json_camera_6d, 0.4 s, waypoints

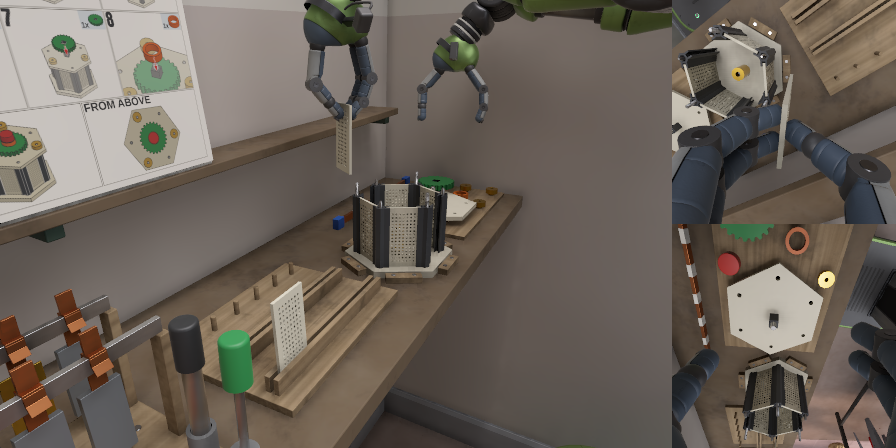R 236 -226 965, -4 98 17, 94 10 -32, 100, tips 0 -59 145, 12 58 147, -12 57 146. L 10 -167 679, 9 92 38, -93 21 -31, 0, tips 0 8 145, 12 -8 146, -12 -8 146. Base. Camera 351, -3 -93 -36
{"right": {"position": [0.236, -0.226, 0.965], "rotation": [0.331, -0.145, 0.932, 0.943, 0.097, -0.320], "gripper": 0.100, "thumb": [0.000, -0.059, 0.145], "index": [0.012, 0.058, 0.147], "middle": [-0.012, 0.057, 0.146]}, "left": {"position": [0.010, -0.167, 0.679], "rotation": [0.365, 0.324, -0.873, -0.927, 0.214, -0.308], "gripper": 0.000, "thumb": [0.000, 0.008, 0.145], "index": [0.012, -0.008, 0.146], "middle": [-0.012, -0.008, 0.146]}, "base": [0.000, 0.000, 0.000]}

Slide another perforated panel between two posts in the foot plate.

{"right": {"position": [0.236, -0.226, 0.965], "rotation": [0.331, -0.144, 0.933, 0.943, 0.097, -0.319], "gripper": 0.100, "thumb": [0.000, -0.058, 0.145], "index": [0.012, 0.058, 0.146], "middle": [-0.012, 0.058, 0.146]}, "left": {"position": [0.048, -0.179, 0.750], "rotation": [-0.438, 0.335, -0.834, -0.895, -0.070, 0.441], "gripper": 0.000, "thumb": [0.000, 0.000, 0.142], "index": [0.012, -0.003, 0.143], "middle": [-0.012, -0.001, 0.144]}, "base": [0.000, 0.000, 0.000]}
